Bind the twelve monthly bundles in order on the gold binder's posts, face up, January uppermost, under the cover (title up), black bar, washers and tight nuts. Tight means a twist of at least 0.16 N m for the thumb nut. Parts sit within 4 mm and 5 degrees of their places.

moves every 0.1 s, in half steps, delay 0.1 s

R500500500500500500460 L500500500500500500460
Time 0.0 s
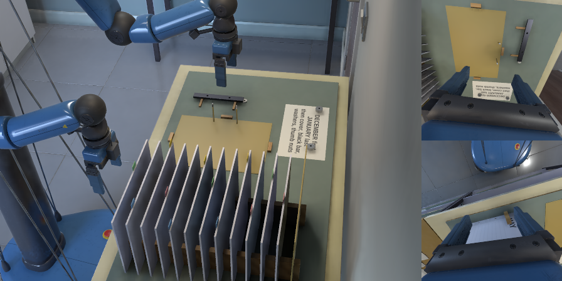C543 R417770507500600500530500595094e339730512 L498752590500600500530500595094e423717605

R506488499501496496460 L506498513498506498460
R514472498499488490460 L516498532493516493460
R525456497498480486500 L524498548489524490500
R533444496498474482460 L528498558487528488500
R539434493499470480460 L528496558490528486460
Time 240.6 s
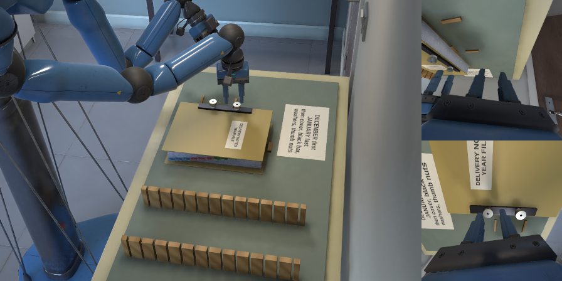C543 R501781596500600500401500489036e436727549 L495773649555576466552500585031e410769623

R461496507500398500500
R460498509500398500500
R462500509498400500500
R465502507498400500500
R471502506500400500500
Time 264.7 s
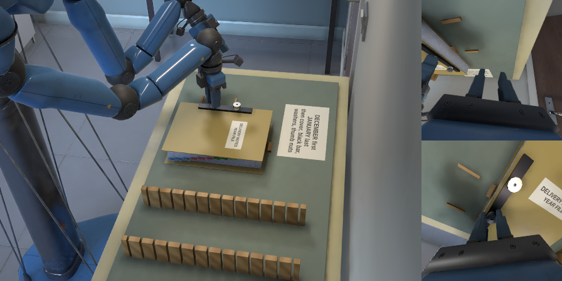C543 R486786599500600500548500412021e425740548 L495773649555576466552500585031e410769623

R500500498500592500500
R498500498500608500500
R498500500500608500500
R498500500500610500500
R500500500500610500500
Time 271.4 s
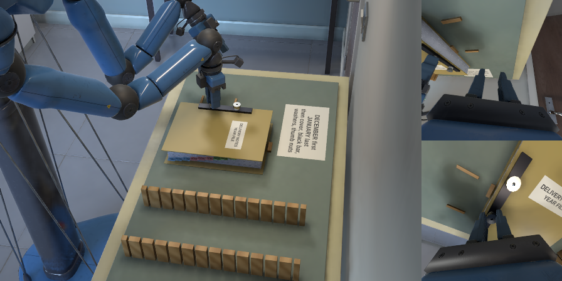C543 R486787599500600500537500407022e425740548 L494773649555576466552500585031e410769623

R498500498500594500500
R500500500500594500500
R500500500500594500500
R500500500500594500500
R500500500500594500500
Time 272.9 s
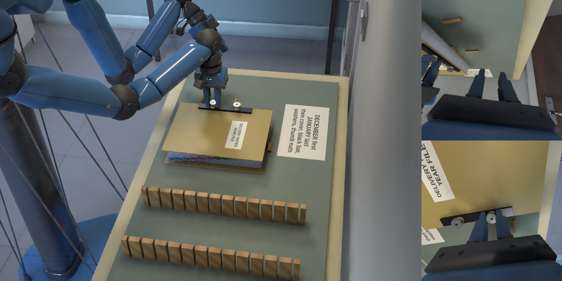C543 R485787599500600500403500526021e425740548 L494773649555576466552500585031e410769623

R502500500500528500500
R502500500500528500500
R502500500500528500500
R502500500500528500500
R502500500500528500500
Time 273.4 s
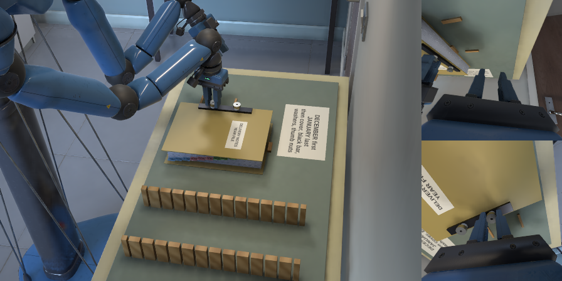C543 R485787599500600500413500549021e425740548 L494773649555576466552500585031e410769623

R502500500500528500500
R502500500500530500500
R502500500500530500500
R502500500500528500500
R502500500500528500500
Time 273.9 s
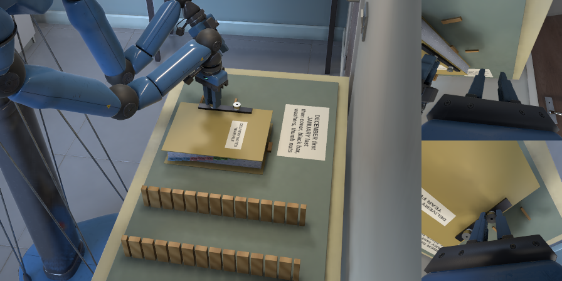C543 R485787599500600499427500568021e425740548 L494773649555576466552500585031e410769623

R502500500502528500500
R500500500500500500500
hold
hold
hold
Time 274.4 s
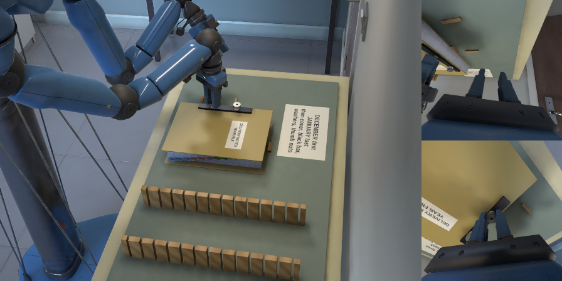C543 R485787599500600500435500576021e425740548 L495773649555576466552500585031e410769623

hold
R500500500500504500500
R500500500500528500500
R500500500500552500500
R500500500500550500500
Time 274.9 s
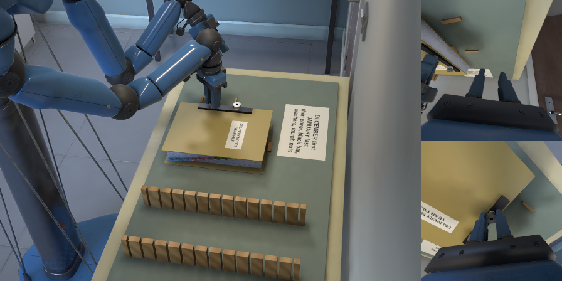C543 R485787599500600500445500583021e425740548 L495773649555576466552500585031e410769623

R500500500500536500500
R500500500500520500500
hold
R500500500500504500500
hold
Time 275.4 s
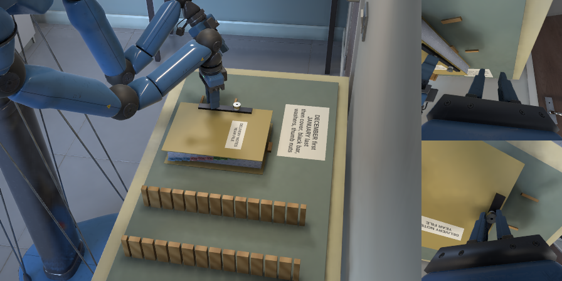C543 R485787599500600500464500593021e425740548 L494773649555576466552500585031e410769623

R500500500500508500500
R500500500500536500500
R500500500500566500500
R500500500500580500500
R500500500500582500500
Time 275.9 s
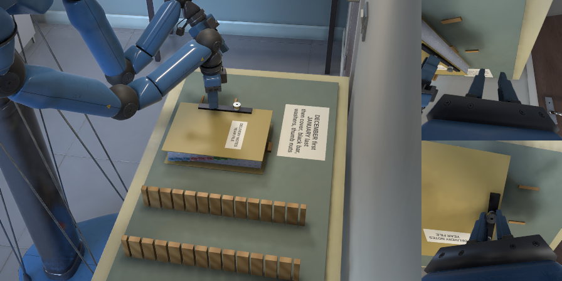C543 R485787599500600500504500600021e425740548 L494773649555576466552500585031e410769623

R500500500500582500500
R500500500500580500500
R500500500500562500500
R500500500500540500500
R500500500500496500500
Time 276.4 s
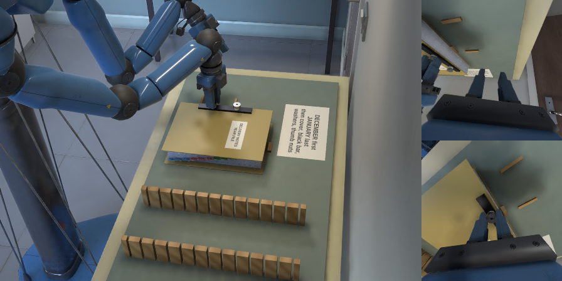C543 R485787599500600500559500581021e425740548 L495773649555576466552500585031e410769623

hold
hold
hold
hold
R500500500500528500500
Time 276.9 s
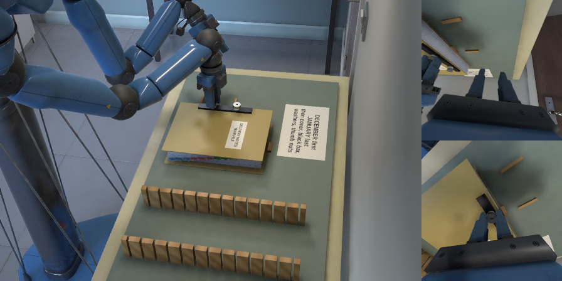C543 R485787599499600500553500585021e425740548 L494773649555576466552500585031e410769623

R500500500500554500500
R500500500500552500500
R500500500500538500500
R500500500500522500500
hold
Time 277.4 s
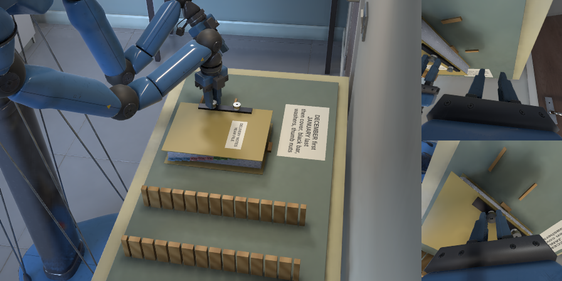C543 R485787599500600500578500562021e425740548 L494773649555576466552500585031e410769623

hold
R500500500500538500500
R500500500500572500500
R500500500500584500500
R500500500500586500500
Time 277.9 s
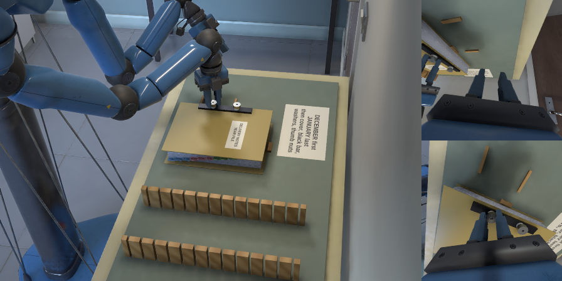C543 R485787599500600500595500532021e425740548 L494773649555576466552500585031e410769623

R500500500500588500500
R500500500498582500500
R500500500498552500500
R500500500500520500500
hold
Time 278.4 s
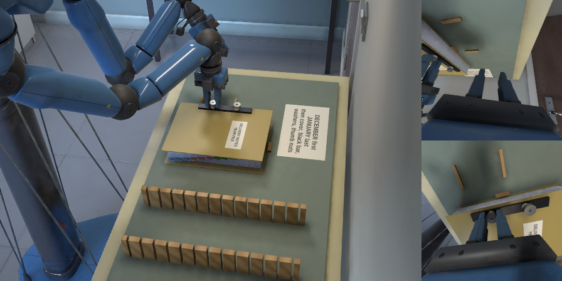C543 R485787599500600499596500473022e425740548 L494773649555576466552500585031e410769623

hold
R500500500500532500500
R500500500500558500500
R500500500500554500500
R500500500500538500500
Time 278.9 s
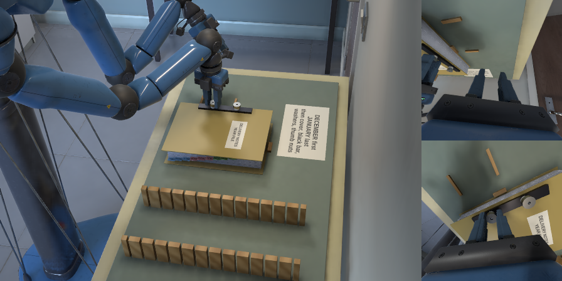C543 R485787599500600500586500449024e425740548 L494773649555576466552500585031e410769623

R500500500500520500500
hold
hold
R500500500500502500518
hold
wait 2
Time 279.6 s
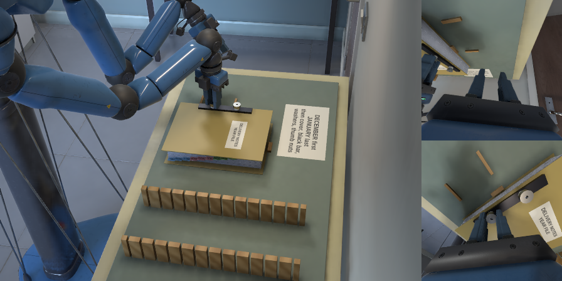C543 R485787599500600500579500439022e425740548 L494773649555576466552500585031e410769623

hold
hold
R500496500
R498484500
R499470496
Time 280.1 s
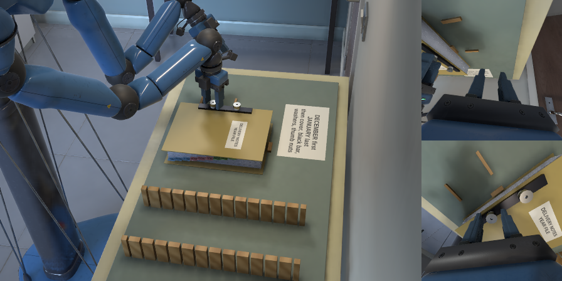C543 R486786599500600500579500438040e425740548 L495773649555576466552500585031e410769623

R500462482505500493500
R503458462510500485500
R502458444513500480500
R499456433515500476500
R496456427516500474500
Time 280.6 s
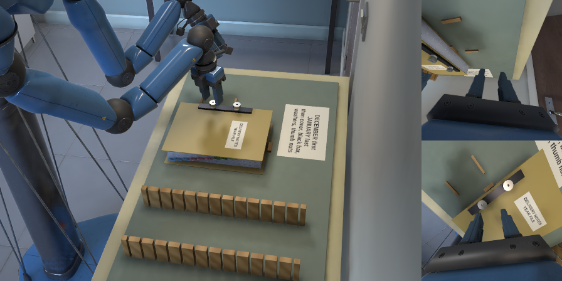C543 R486775590512599508579495438040e421747542 L495773649555576466552500585031e410769623

R496458427516500472500
R494464437513500476500
R493472449511500481500
R496484471506500489500
hold
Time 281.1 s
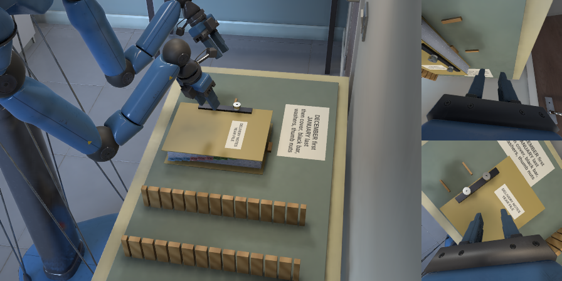C543 R484765573534592521577486437040e410760527 L494773649555576466552500585031e410769623

hold
hold
R500500500
hold
hold
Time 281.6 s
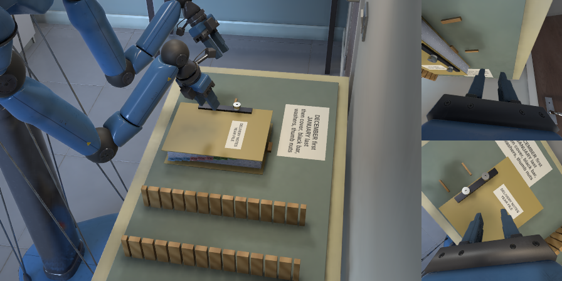C543 R484765573534592520577486437040e410760527 L495773649555576466552500585031e410769623

hold
hold
hold
hold
hold
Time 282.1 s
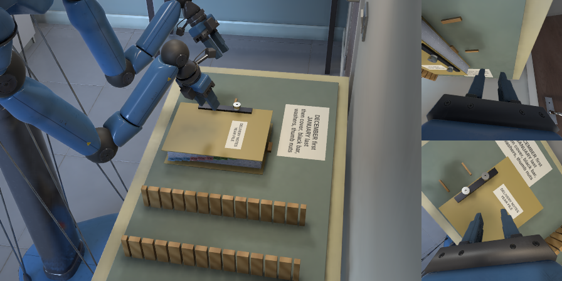C543 R484765573533592520577486437040e410760527 L495773649555576466552500585031e410769623

hold
hold
hold
hold
hold
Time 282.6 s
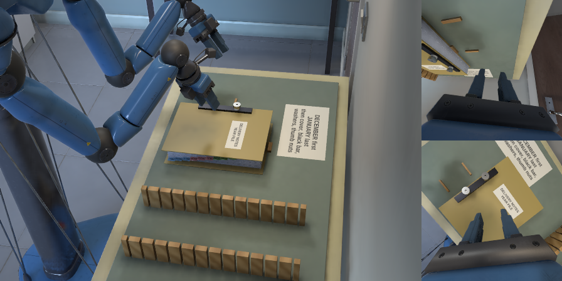C543 R484765573534592520577486437040e410760527 L495773649555576466552500585031e410769623

done
